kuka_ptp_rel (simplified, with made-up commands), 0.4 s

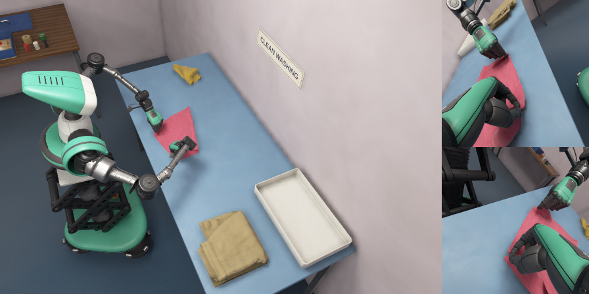R joints 76 46 -76 87 110 -76 -77, 484 -134 814, 0 -1 -100, -36 93 -1, 0, tips 16 42 122, 16 55 124, 6 45 62, -10 43 56, -22 42 51. L joints 104 57 -111 117 95 -38 -19, 435 91 830, -1 1 -100, -30 95 1, 0, tips 13 -41 122, 17 -54 124, 6 -45 63, -10 -43 56, -22 -41 51. Torso joints 207. Base. Camera 190 -1274 2320, 28 57 -77, 91 -42 2

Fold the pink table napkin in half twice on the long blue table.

R: PTP_REL {A1 0.96, A2 0.36, A3 0.73, A4 1.00, A5 0.33, A6 -1.08, A7 1.29}
L: PTP_REL {A1 0.02, A2 0.13, A3 -0.03, A4 0.15, A5 -0.09, A6 0.03, A7 0.03}
